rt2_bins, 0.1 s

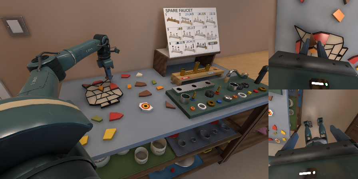R 349 -46 352, 0 0 -100, 0 -100 0, 110. L 452 639 77, 10 3 -99, -26 -97 -5, 27. Base. Head 45 34. Camera 92 62 434, 58 58 -57, 71 -71 0

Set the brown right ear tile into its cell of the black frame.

0 128 128 128 128 128 128 0 132 137 123 124 126 156 204 128 128 128 128 128
